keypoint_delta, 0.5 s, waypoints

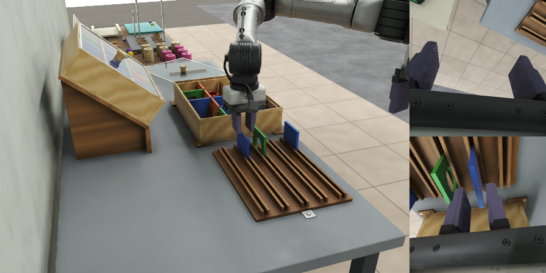R 88 431 889, 0 100 0, -96 0 -28, 24. L 335 248 535, 0 100 0, -52 0 85, 94. Base. Camera 1330, -1 46 89, 100 2 0

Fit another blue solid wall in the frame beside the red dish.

R500529501477501492523501505 L500500500 B500500500
